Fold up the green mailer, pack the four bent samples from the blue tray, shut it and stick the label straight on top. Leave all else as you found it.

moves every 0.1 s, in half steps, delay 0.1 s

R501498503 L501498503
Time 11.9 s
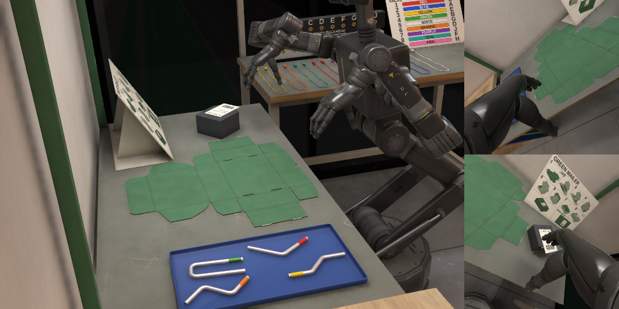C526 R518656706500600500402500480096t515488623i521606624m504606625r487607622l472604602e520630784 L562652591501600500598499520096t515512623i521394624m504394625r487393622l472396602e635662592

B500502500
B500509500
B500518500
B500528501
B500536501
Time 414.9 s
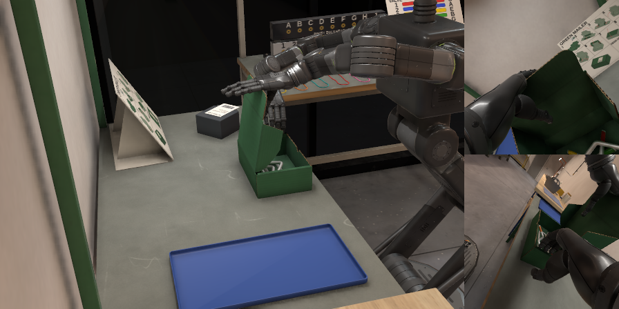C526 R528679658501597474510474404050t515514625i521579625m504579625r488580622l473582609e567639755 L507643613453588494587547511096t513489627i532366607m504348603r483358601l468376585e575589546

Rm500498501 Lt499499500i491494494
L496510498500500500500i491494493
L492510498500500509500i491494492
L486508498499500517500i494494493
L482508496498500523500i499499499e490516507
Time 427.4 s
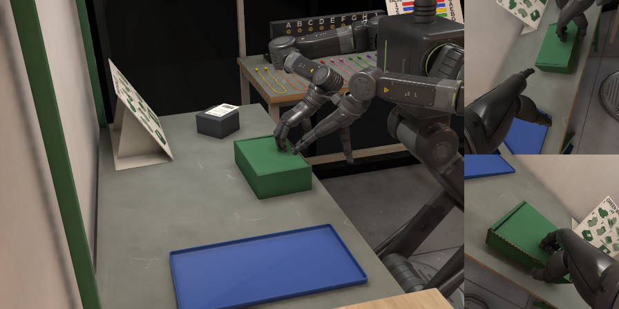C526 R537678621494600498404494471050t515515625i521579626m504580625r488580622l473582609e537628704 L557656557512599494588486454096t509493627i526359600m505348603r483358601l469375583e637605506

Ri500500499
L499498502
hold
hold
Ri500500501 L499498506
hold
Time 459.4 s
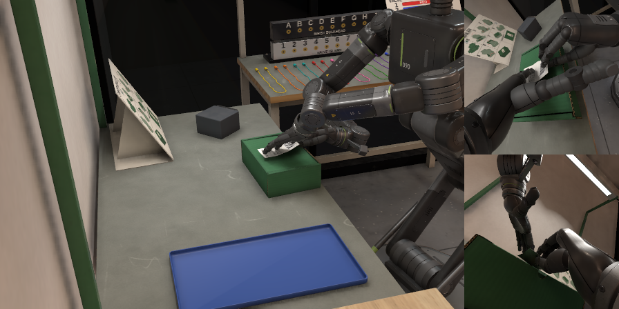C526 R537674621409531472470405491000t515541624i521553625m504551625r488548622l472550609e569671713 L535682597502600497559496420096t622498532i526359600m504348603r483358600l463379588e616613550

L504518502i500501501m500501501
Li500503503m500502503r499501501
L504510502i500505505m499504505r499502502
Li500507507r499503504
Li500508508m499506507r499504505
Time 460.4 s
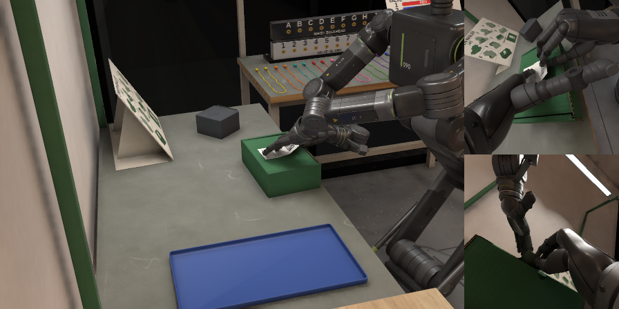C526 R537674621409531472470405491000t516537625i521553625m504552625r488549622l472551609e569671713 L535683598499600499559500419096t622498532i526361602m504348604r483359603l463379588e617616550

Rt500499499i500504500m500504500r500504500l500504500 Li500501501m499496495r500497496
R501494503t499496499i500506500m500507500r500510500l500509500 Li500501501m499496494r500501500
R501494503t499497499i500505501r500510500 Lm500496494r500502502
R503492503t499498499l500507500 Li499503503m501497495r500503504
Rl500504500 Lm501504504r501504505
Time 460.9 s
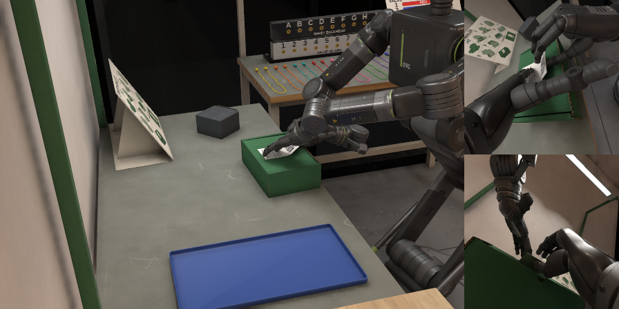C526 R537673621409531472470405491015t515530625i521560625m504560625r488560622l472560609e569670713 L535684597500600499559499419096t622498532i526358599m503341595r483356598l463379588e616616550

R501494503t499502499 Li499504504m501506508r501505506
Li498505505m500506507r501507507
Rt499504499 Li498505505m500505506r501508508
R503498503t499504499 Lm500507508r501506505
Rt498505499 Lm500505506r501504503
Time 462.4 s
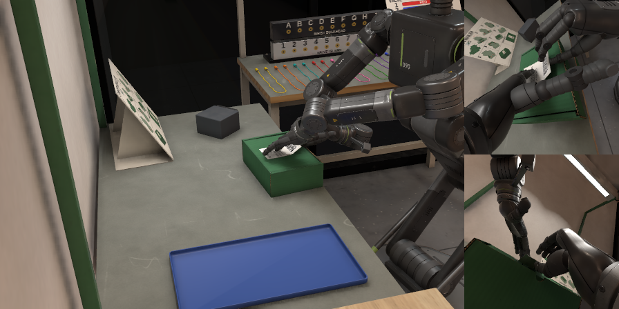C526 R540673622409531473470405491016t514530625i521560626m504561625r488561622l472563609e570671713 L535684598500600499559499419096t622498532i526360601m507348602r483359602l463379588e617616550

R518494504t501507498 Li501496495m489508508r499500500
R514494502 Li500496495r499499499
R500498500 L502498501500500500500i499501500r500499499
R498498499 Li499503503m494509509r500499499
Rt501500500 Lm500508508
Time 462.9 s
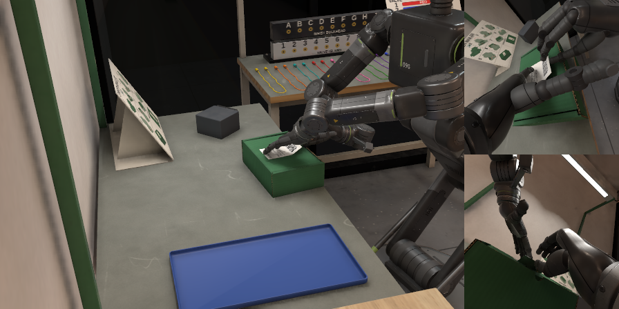C526 R541673622409531473470405491010t515535623i521560626m504561625r488561622l472563609e570672713 L535683598498600500558502418096t622498532i527358598m497350605r482358601l463379588e617616549

Rt500497501 Lm508504504r501500500
Li500501501m511500500
Lm511498497
R504496502 Lm511497495
R514492504 Lm508497495
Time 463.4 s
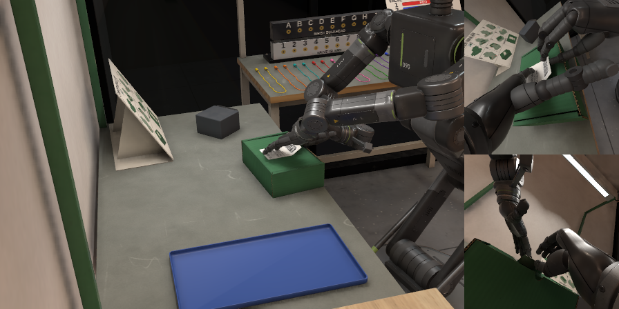C526 R541673622409531473470405491012t515533624i521560626m504561625r488561622l472563609e570672713 L535683598499600500558501419096t622498532i526360600m508348603r483358601l463379588e617616549

R523488508 L501498503m502497497
R533486511 Lm494499500
R536482512499500502500 Lm492502503
R543474513
R544470514e522520506 Lm497502503
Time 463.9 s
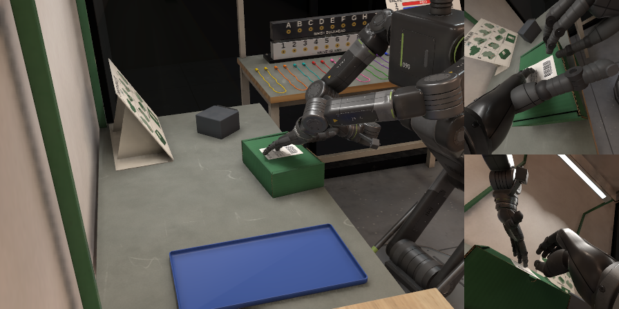C526 R547670624409531473471405491012t515533624i521560626m504561625r488561622l472563609e572673714 L535684598499600499558500419096t622498532i526360600m506346601r483358601l463379588e617616550

R530478512e521520507 Lm497503504
R513490506 Lm496504505
Lm496505506
Lm497506506
Lm498502502
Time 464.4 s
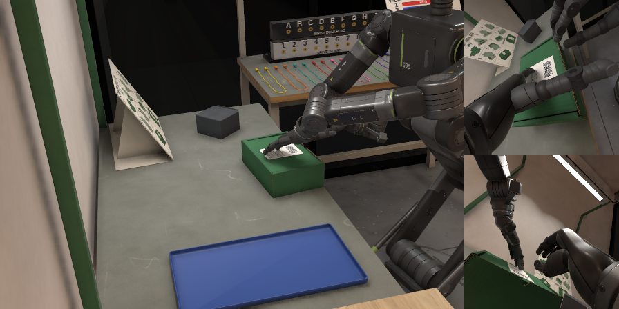C526 R552666625409530473471405491012t515533624i521560626m504561625r488562622l472563609e575676715 L535683598499600499558500418096t622498532i526360600m503348604r483358601l463379588e617616550

Lm499497496
Lm501496495
R502498501 Lm502496494
R502498501 Lm503498497
R502498501 Lm501502502
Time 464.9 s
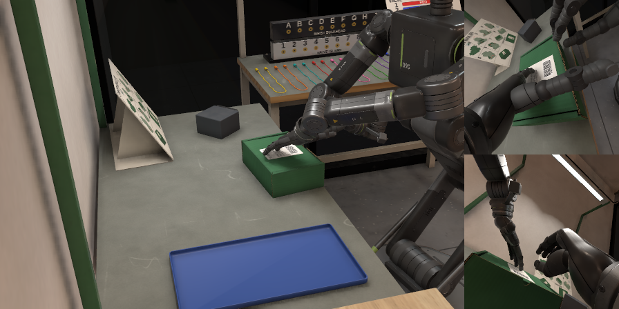C526 R552666625409530473471405491012t515533624i521560626m504561625r488562622l472563609e575676715 L535684598499600499558500419096t622498532i526360600m504344599r483358600l463379588e617616550

Lm500504505r499501501
hold
Rt500499500i500501499m500501500 Lm499502503
R496490527502494496500t500493500i500506499m500506500r500506500l500506500 L506490501499496497500m499503504
R488478565502488490500t500488500i500512500m500512500r500512500l500510500 L511476501496488494500m498504505
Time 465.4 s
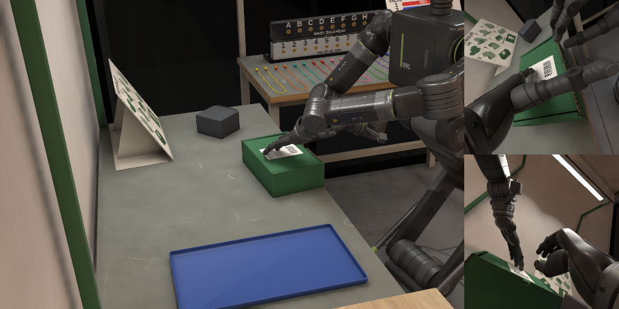C526 R552666625409530473471405491014t515533624i521561625m504561625r488562622l472564609e575676715 L535683598499600499558500419096t622498532i526360600m505347602r482358601l463379588e617616550

R477468597504482486500t500484500i500516500m500516500l500513500e470450627 L530472507495486496500m498505505
R474464609505480485500t500483500i500517500m500517500r500513500l500515500e472430643 L554482521m500502501
R467468606506482487500t500482500i500517500m500517500r500517500l500518499 L556500521498498499500m501498498
R459472600504486491500t500483500i500517500m500517500r500516501l500517497 L534512511m501497497
R450476594502490495500r500514499 L510518502m501498498
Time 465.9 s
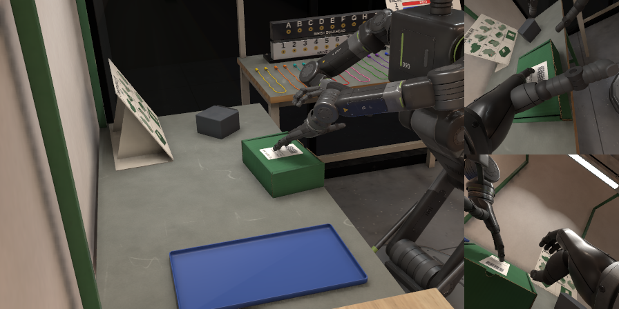C526 R546660648418542461462409483063t515508624i521586625m504586625r488584622l472588609e569664743 L544680600502600497564496423096t622498532i526360600m504349605r482359601l463379588e621609546

R447476592502492495500r500508499 L500522500
R448476595502494495500 L500518500m500499499
R450478596502494495500 Lr501500500
R461482575502494496500 Lm499502503r501500500
R478490538 Lm499505505
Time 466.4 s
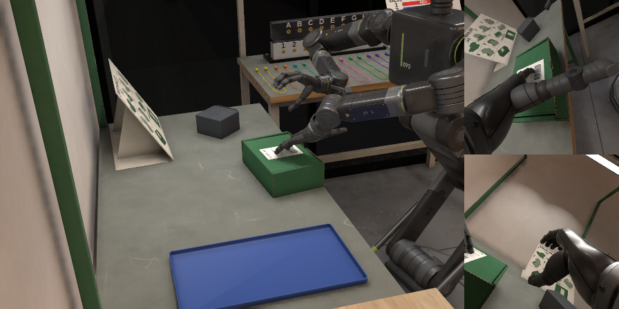C526 R534655671422546457459411478080t515500624i521594625m504595625r488595621l472595606e576640772 L545684600501600498564498423096t622498532i526360600m505346601r483358600l463379588e622612546

L502494501m499504505
L503478499m499503503r501501501
R501498498 L518472504m500503503e503472499
L543480516m501499499e518470489
L552498517m501499498r499500500e518480489
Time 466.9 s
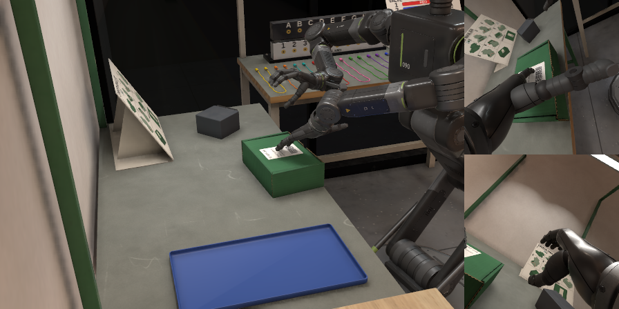C526 R532654673423547456459412477080t515500624i521594625m504595625r488595621l472595606e579635777 L546680601502600497564497423096t622498532i526360600m503350605r484359601l463379588e622609545

L533512511
L510518502
L501524498
L499518497m500499500
L501510498m500501502
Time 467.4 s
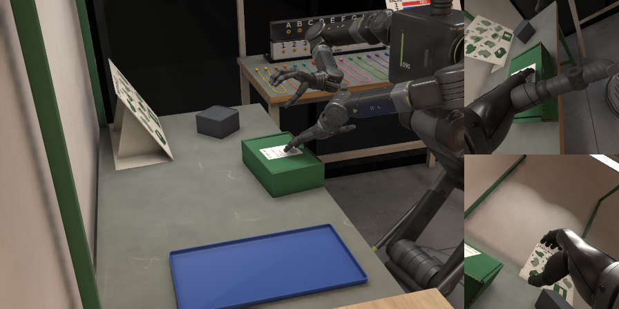C526 R532654673423547456459411477080t515500624i521594625m504595625r488595621l472595606e579635777 L552683603502600497564497423096t622498532i526360600m505347602r483358601l463379588e625608544

Lm499504505
Lm499506507
Lm498507508
Lm498509509r500501501
Lm498508508r500501501
Lm498506506
Lm499505505r500500499
Lm499504504
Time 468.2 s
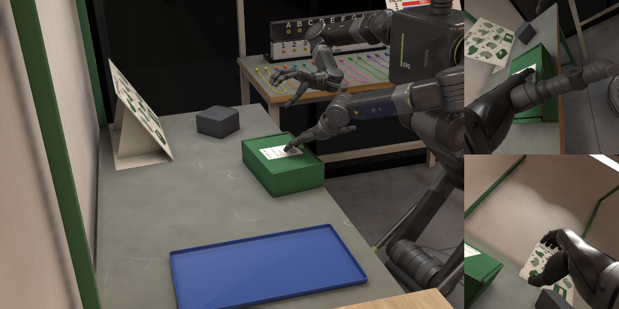C526 R532654673423546456459411477080t515500624i521594625m504595625r488595621l472595606e579635777 L551684603500600499563499423096t622498532i526360600m504348603r483359601l463379588e625609543

Lm499504503
R499498497 Lm500504503r500499500
Lm500505505
R499500497 Lm500505506
Lm500504505r500501501
Lm500504505r500502502
R501498498 Lm500504505
L503500499r500502502
L503482499m500506507
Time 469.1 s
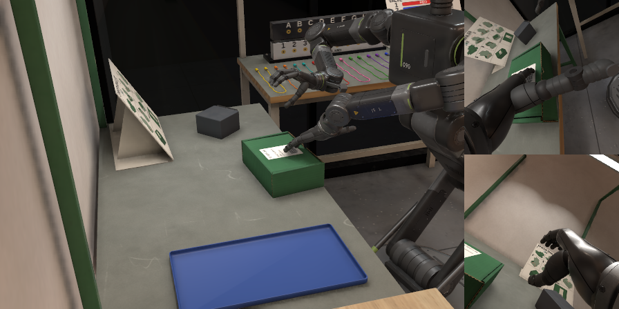C526 R532654673423547456459411477080t515500624i521594625m504595625r488595621l472595606e578635776 L551684603500600498564498423096t622498532i526360600m505347602r483358601l463379588e625609543

L505462494497498497500
L513448471495490496500m500506506r500500499
Re500498500 L526446448496480494500m500499498r500499499e542456480
L537448429496474494500m500496495e561456473
L542450422498470495500m500495495r500499499e571464471
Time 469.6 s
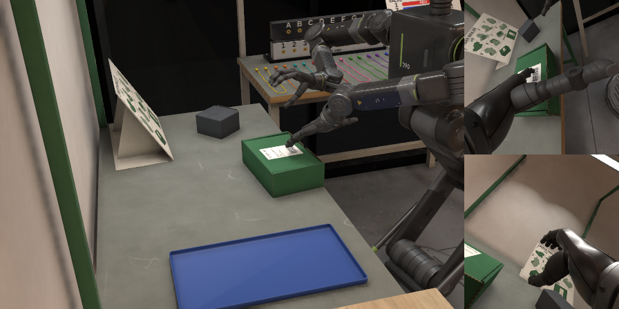C526 R532654673423547456459412478080t515500624i521594625m504595625r488595621l472595606e578635776 L554675598503600496568495427096t622498532i526360600m504353609r483359602l463379588e630604541

L543452416496468494500m500497497e574472472
L544452414496468494500e574472477
L544454414494468493500
L541452415496468494500
L540452417496468494500
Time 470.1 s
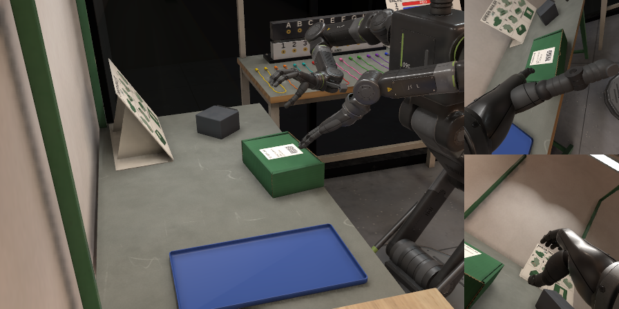C526 R532654673423546456459411477080t515500624i521594625m504595625r488595621l472595606e578635776 L564664578509599495585490448096t622498532i526360600m504348603r483359601l463379588e648596535

L539456425495470496500
L524472452497482497500
L511488481
hold
L497498501498500499500
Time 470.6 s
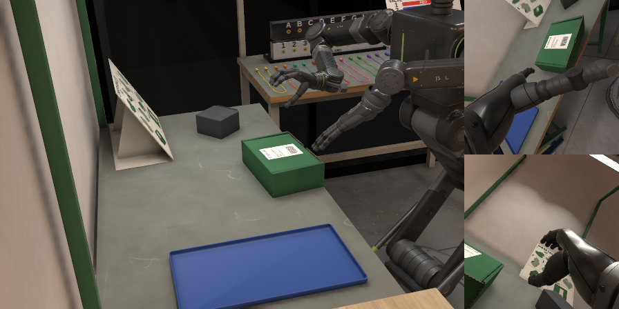C526 R532654673423546456459411477080t515500624i521594625m504595625r488595621l472595606e578635776 L572656564513599496593486465096t622498532i526360600m504348603r483358601l463379588e660596532

hold
hold
hold
hold
hold
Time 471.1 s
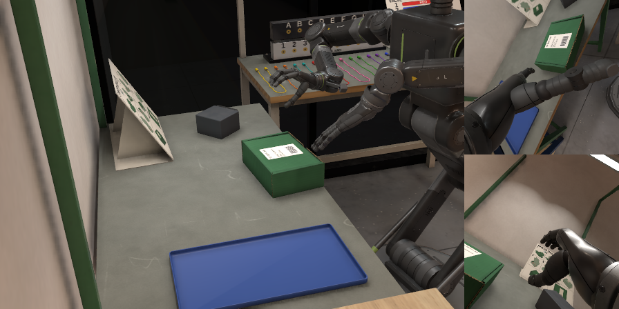C526 R532654673423547456459411477080t515500624i521594625m504595625r488595621l472595606e578635776 L571656564513599495593486465096t622498532i526360600m504348603r483358601l463379588e660595532

hold
hold
hold
hold
hold
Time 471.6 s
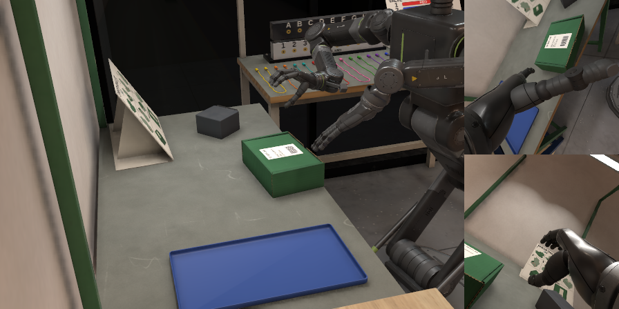C526 R532654673423547456459411477080t515500624i521594625m504595625r488595621l472595606e578635776 L571656564513599495593486465096t622498532i526360600m504348603r483358601l463379588e660595532

done
